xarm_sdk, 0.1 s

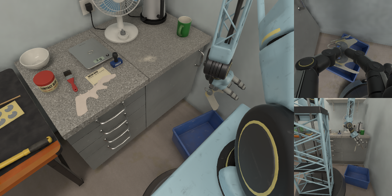R 358 -486 713, 8 -58 -81, -99 -14 0, 6, tips 0 -16 176, 30 109 169, 0 13 178, -30 109 169. Camera 141 196 1406, 45 -39 -80, -67 -75 0
arm.set_servo_cartesian([358.0, -485.7, 712.6, 179.7, -35.5, -81.6])
arm.set_gripper_position(33)
arm.move_thumb(0.0, -16.2, 176.0)
arm.move_index(30.3, 109.1, 168.6)
arm.move_middle(0.0, 13.1, 178.2)
arm.move_ring(-30.3, 108.9, 168.6)

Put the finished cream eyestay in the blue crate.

arm.set_servo_cartesian([340.9, -490.4, 642.1, 180.2, -33.0, -81.4])
arm.set_gripper_position(0)
arm.move_thumb(0.0, -12.7, 174.1)
arm.move_index(30.3, 106.9, 169.8)
arm.move_middle(0.0, 7.0, 176.1)
arm.move_ring(-30.3, 105.9, 170.6)
